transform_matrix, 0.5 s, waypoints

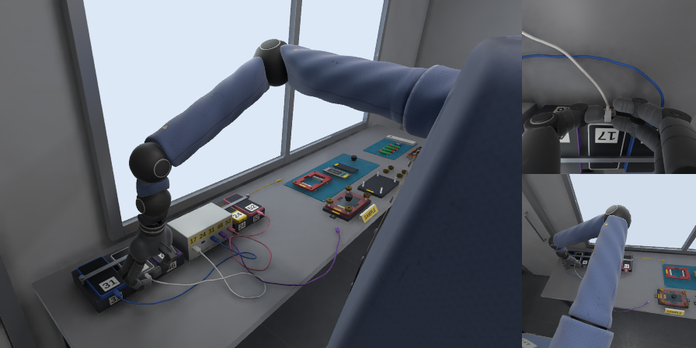R 703 115 47, 18 5 -98, -1 100 5, 11, tips 0 -18 159, 15 15 160, -15 16 160. Base. Camera 39 439 707, 59 -68 -44, -74 -67 4
matrix: -0.983 -0.009 0.183 0.703 0.000 0.999 0.053 0.115 -0.183 0.052 -0.982 0.047; gripper: 0.011; thumb: 0.000 -0.018 0.159; index: 0.015 0.015 0.160; middle: -0.015 0.016 0.160
base: 0.000 0.000 0.000

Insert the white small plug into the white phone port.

matrix: -0.987 0.000 0.164 0.697 0.009 0.999 0.053 0.115 -0.163 0.054 -0.985 0.047; gripper: 0.015; thumb: 0.000 -0.020 0.159; index: 0.015 0.018 0.160; middle: -0.015 0.017 0.160
